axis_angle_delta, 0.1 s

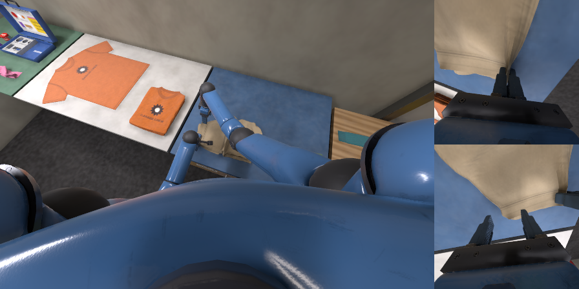R 596 5 892, -4 8 -100, -90 42 7, 60. L 451 79 826, 27 -3 -96, -87 41 -26, 8. Base. Head -6 67. Camera 88 -6 1660, 38 -4 -92, -11 -99 0

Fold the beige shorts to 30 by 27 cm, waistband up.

left position: -0.1 0.1 0.0; rotation: -0.07 -0.67 0.74 0.3; gripper: 0.7
base: 0.0 0.0 0.0
